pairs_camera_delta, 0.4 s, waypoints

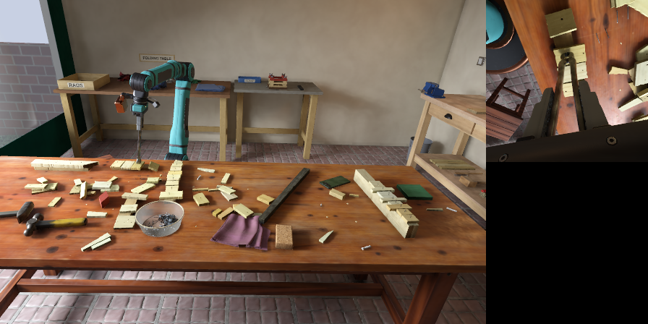R -524 -181 1556, -16 89 42, 3 43 -90, 30. Base. Camera 1543, 4 -90 -44

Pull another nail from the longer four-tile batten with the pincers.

position x=-33 y=+6 z=+2 rotation rx=+0.3 ry=+4.1 rz=-8.5 grip=+15
